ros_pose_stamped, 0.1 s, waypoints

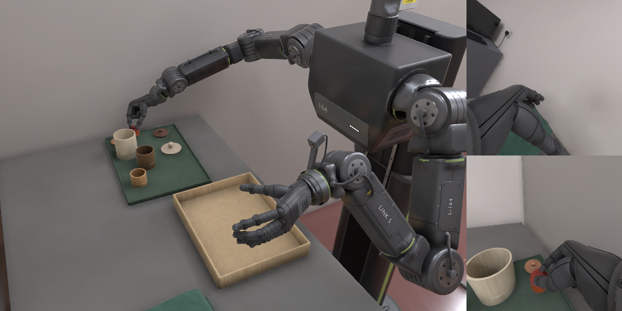R 501 -542 66, 46 36 -81, 66 -75 4, 2, tips 14 29 105, 14 50 105, 6 37 56, -9 35 50, -18 33 46. L 512 198 298, 80 -57 -19, -58 -82 5, 81, tips 13 10 103, 18 -89 104, 3 -89 105, -11 -90 102, -24 -88 86. Base. Camera 771 633 758, -40 -72 -57, -88 48 1
right_pose: {position: {x: 0.5015, y: -0.5420, z: 0.0663}, orientation: {x: -0.889, y: -0.339, z: -0.294, w: 0.090}}
right_gripper: {position: 0.0025}
right_thumb: {thumb_x: 0.0139, thumb_y: 0.0288, thumb_z: 0.1051}
right_index: {index_x: 0.0136, index_y: 0.0502, index_z: 0.1052}
right_middle: {middle_x: 0.0057, middle_y: 0.0374, middle_z: 0.0561}
right_ring: {ring_x: -0.0086, ring_y: 0.0347, ring_z: 0.0504}
right_little: {little_x: -0.0179, little_y: 0.0334, little_z: 0.0457}
left_pose: {position: {x: 0.5121, y: 0.1977, z: 0.2984}, orientation: {x: 0.739, y: -0.218, z: 0.601, w: 0.210}}
left_gripper: {position: 0.0806}
left_thumb: {thumb_x: 0.0126, thumb_y: 0.0103, thumb_z: 0.1033}
left_index: {index_x: 0.0178, index_y: -0.0890, index_z: 0.1043}
left_middle: {middle_x: 0.0033, middle_y: -0.0895, middle_z: 0.1053}
left_ring: {ring_x: -0.0106, ring_y: -0.0901, ring_z: 0.1021}
left_little: {little_x: -0.0237, little_y: -0.0879, little_z: 0.0857}
base: {forward: 0.0000, left: 0.0000, turn_left: 0.000}

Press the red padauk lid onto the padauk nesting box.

right_pose: {position: {x: 0.5096, y: -0.5135, z: 0.1454}, orientation: {x: -0.888, y: -0.342, z: -0.292, w: 0.091}}
right_gripper: {position: 0.0001}
right_thumb: {thumb_x: 0.0149, thumb_y: 0.0358, thumb_z: 0.1031}
right_index: {index_x: 0.0143, index_y: 0.0446, index_z: 0.1035}
right_middle: {middle_x: 0.0057, middle_y: 0.0374, middle_z: 0.0563}
right_ring: {ring_x: -0.0088, ring_y: 0.0348, ring_z: 0.0495}
right_little: {little_x: -0.0175, little_y: 0.0334, little_z: 0.0457}
left_pose: {position: {x: 0.5121, y: 0.1985, z: 0.2988}, orientation: {x: 0.739, y: -0.218, z: 0.602, w: 0.211}}
base: {forward: 0.0000, left: 0.0006, turn_left: 0.000}
